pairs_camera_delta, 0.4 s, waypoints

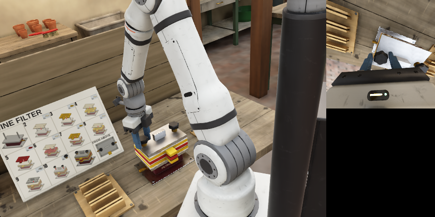R -72 116 1033, 14 85 51, 52 -50 69, 47. Base. Camera 771, -14 -85 -52

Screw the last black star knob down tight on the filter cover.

position x=-1 y=-3 z=-1 | base forward=+0 left=+0 turn_left=+0.0
